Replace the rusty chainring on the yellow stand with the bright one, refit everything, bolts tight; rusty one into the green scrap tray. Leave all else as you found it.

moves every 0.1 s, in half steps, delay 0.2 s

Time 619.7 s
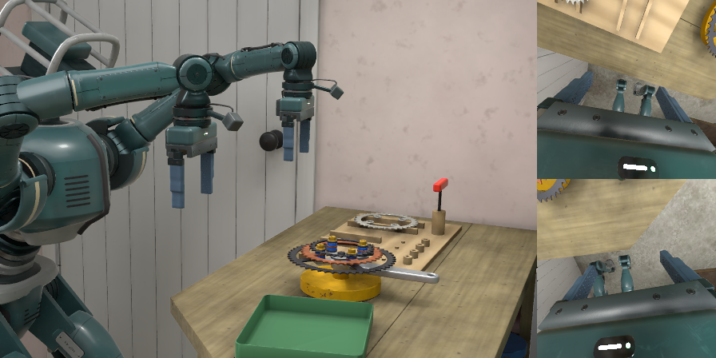C511 R467576585499600499468499405110e397534564 L517572678500600500468500405110e467531732

hold
R500496500 L500496500
R500488500e500488500 L500488500e500488500
R500474500e500474500 L500474500e500472500
R500464500e500462500 L500462500e500462500
R500454500e500458502 L500454500e500458498
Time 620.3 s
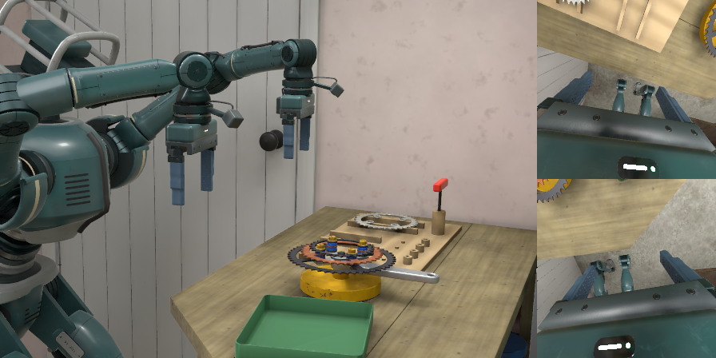C511 R467573585499600500468499405110e397531564 L517569678500600500468500405110e467528732

R500448500e502456502 L500450500e499458496
R500454500e500458502 L500454500e500460498
R500460500e500460500 L500460500e500460500
R500460500e500460500 L500462500e500460500
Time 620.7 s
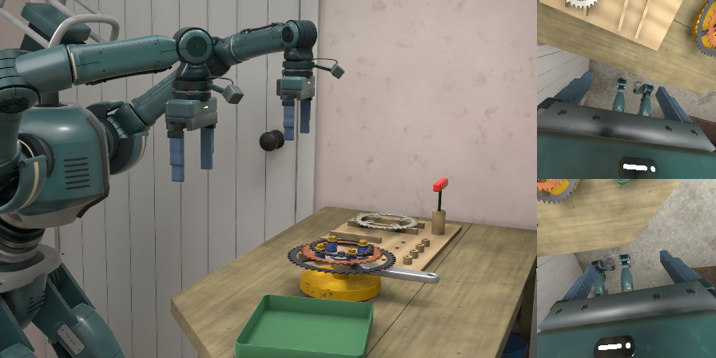C511 R467562585500600499468499405110e397522565 L517558678500600500468500405110e467519731

R500462500e500462498 L500462500e500460500
R500462500e500460500 L500462500e500460500
R500462500e500460500 L500460500e500460500
R500460500e500460500 L500460500e500460500
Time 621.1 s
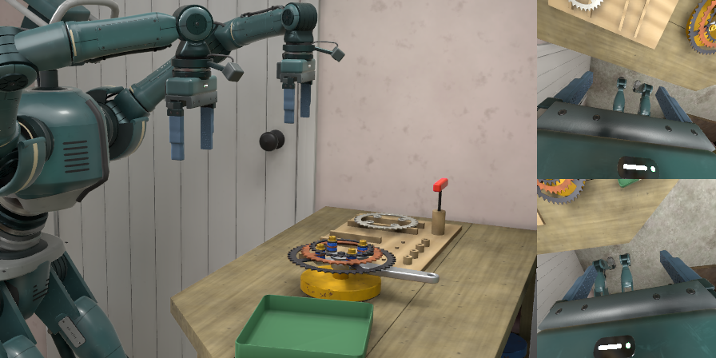C511 R467554585499600499468499405110e397513564 L517550678500600500468500405110e467510731

R500462500e500460500 L500462500e500460500
R500462500e500460500 L500462500e500462500
R500460500e500462500 L500460500e500462500
R500460500e500462500 L500462500e500462500
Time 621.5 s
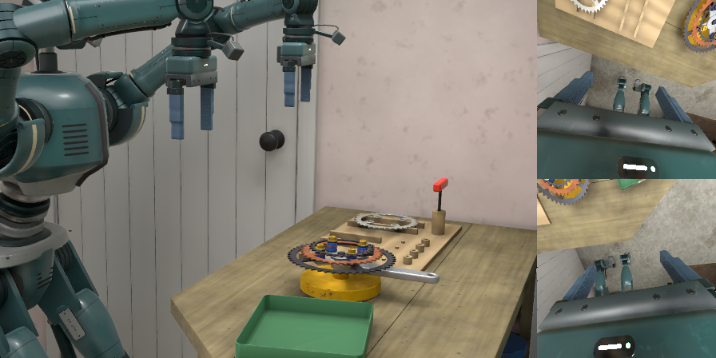C511 R467546585499600499468499405110e397506564 L517542678500600500468500405110e467504731

R500464500e500462498 L500464500e502462500
R500470500e500462498 L500468500e502462502
R500478500e499468496 L500476500e501466504
R500488500
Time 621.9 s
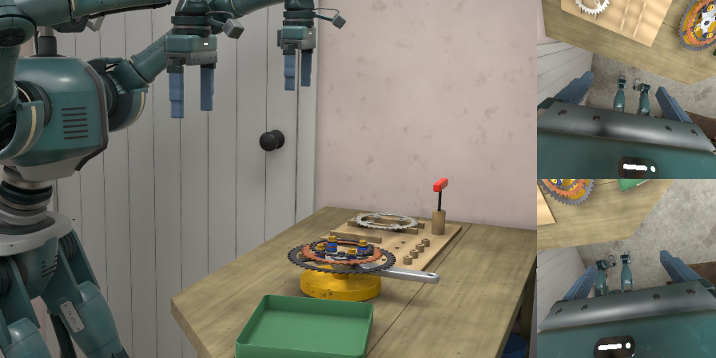C511 R467537585500600499468499405110e397498564 L517534678500600500468500405110e467495731

hold
hold
hold
hold
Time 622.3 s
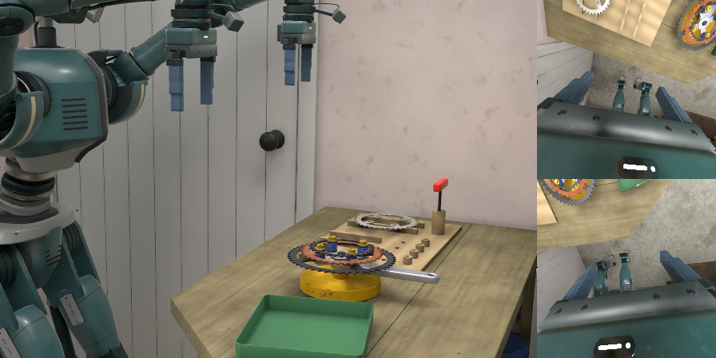C511 R467535585499600500468499405110e397494564 L518532678500600500468500405110e467491732

hold
R500500500 B505499499
B516495495
B528491491
B540488488
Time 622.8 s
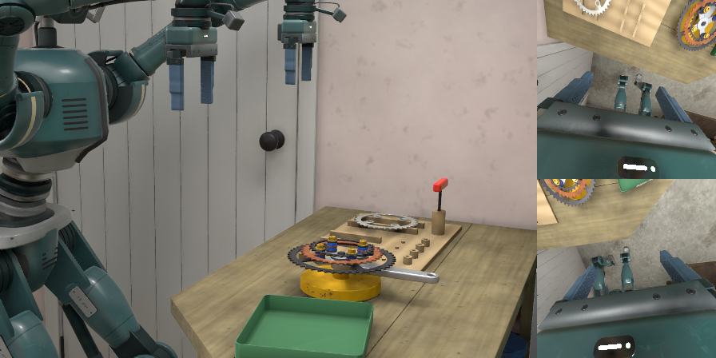C511 R469535584500600499467499406110e398494562 L519531676500600499467499405110e470491730

B549485486
B555483484
B558482483
B558482483
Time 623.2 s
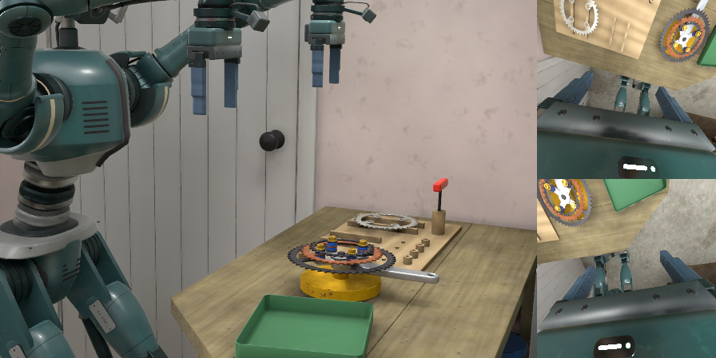C511 R482535567500600499463499407110e410494549 L537532657500600499464500407110e489491713

B555483484
B549485486
B540488488
B530491491
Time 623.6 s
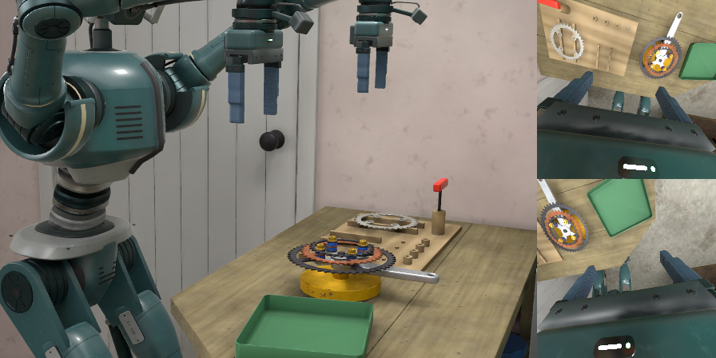C511 R496536548499600500459499409110e422494535 L554532636500600500459500409110e506491696

B518495494
hold
hold
R494498499 L501502510500504500460 B500500500
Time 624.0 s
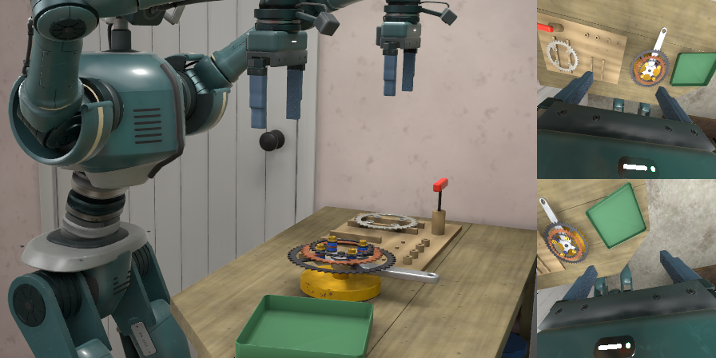C511 R502536538499600500457500410110e429494525 L563532624500600500457500410110e519491684

R495500491500502500500 L510510515500512500460
R494502481500506500500 L521524527500522500460
R489500478500508500500 L526530546500530500460
R481498473500508500500 L534538565500542500461
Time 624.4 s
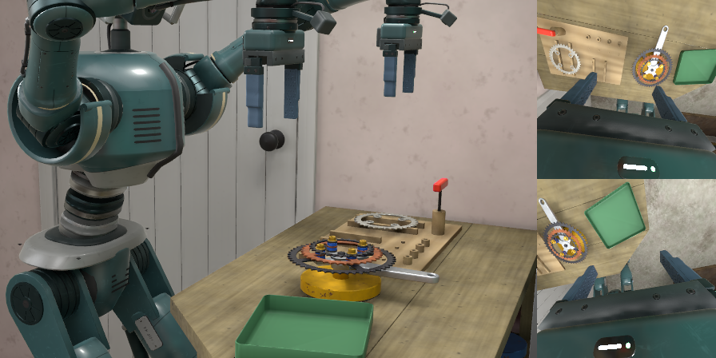C511 R501536536499600500455499411110e428494525 L565534628500600500449500414089e520492687

R480500467500510500500 L543550574500552500500e515528556
R477502461500514500500 L550556581500558500500e512532558
R472500456500514500500 L549556585500560500500e513538556
R468498453500514500500 L551558587500560500500e511542554
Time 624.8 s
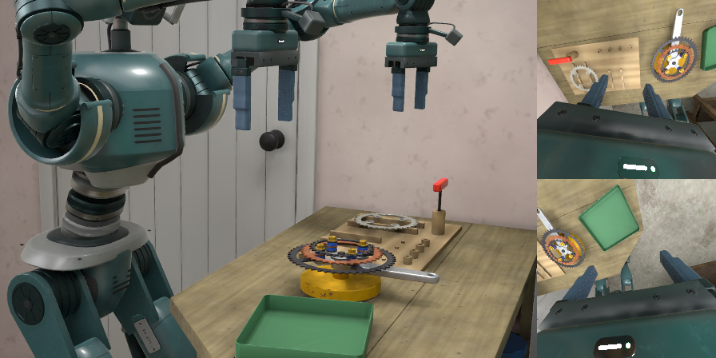C511 R497536529500600500448500415110e424496522 L574545644500600500421500439053e523499699

R466500453500516500500 L551558587500562500500e510542548
R464500455500516502500 L551558585500562500500e509540540
R461500457500516502500 L551556585500562498500e507540535
R463500459500516500500 L551558587500562498500e506540531
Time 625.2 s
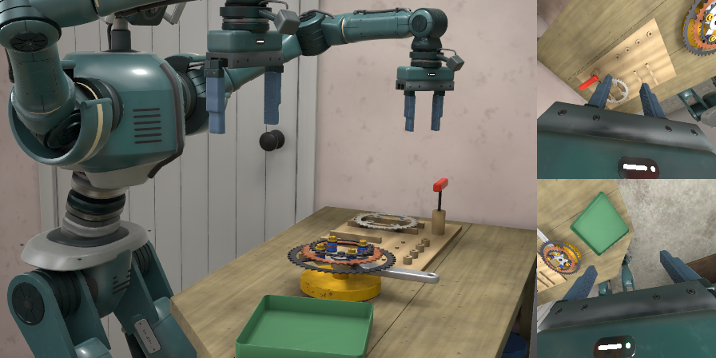C511 R489535519499600500438500421110e417499519 L585558663500600499402499480050e526508709

R465500461500514500500 L551558587500560498500e507536521
R466502465500514500500 L548556581500558500500
R468502469500512500500 L543554572500552500500
R473500476500510500500 L531556553500538498500
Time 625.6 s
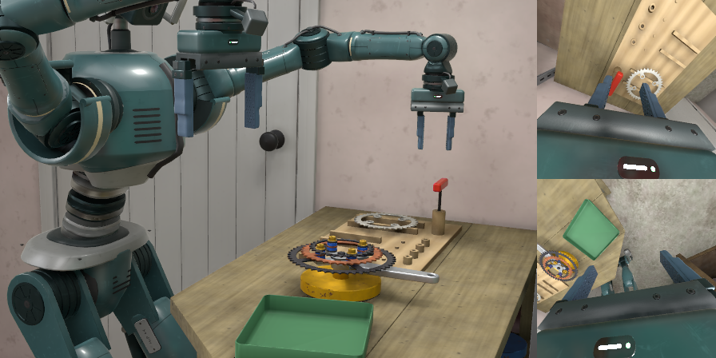C511 R482535510500600500430500429110e410502517 L595570682500600499403500525050e528517714

R480500481500508502500 L520556533500524498500
R485500488 L510542515500512498500
R491500493500502500500 L503526504
L500512500500502500500
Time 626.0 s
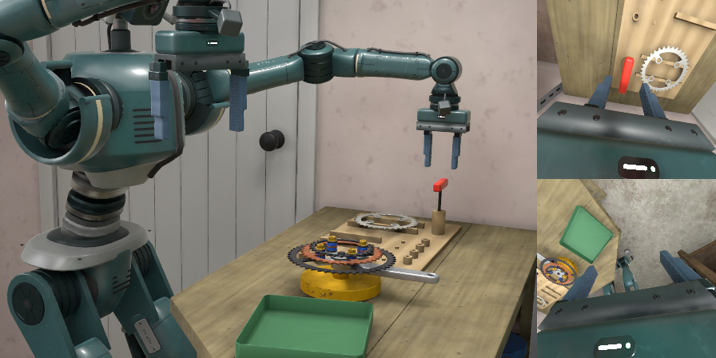C511 R477535506499600500426499433110e407503516 L600581691500600499410500544050e529522715

hold
hold
R500500500
hold
L500504498500498500490
